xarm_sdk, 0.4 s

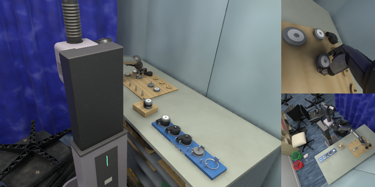R 360 -650 27, 1 0 -100, 40 -92 0, 29, tips 13 9 104, 13 65 105, 5 37 54, -8 34 49. Base. Camera -799 359 763, 64 -57 -51, -65 -76 4
arm.set_servo_cartesian([360.1, -650.0, 27.0, 179.8, -0.4, 23.6])
arm.set_gripper_position(310)
arm.move_thumb(12.7, 9.0, 104.3)
arm.move_index(13.2, 65.3, 105.2)
arm.move_middle(5.3, 36.6, 54.2)
arm.move_ring(-8.3, 33.8, 49.1)
base.move(0.0, 0.0, 0.0)

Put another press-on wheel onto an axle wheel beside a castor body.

arm.set_servo_cartesian([342.1, -651.4, 84.2, 179.9, -0.3, 16.9])
arm.set_gripper_position(151)
arm.move_thumb(13.7, 27.5, 101.6)
arm.move_index(14.8, 47.9, 101.4)
arm.move_middle(5.3, 37.6, 52.5)
arm.move_ring(-8.3, 34.3, 48.1)
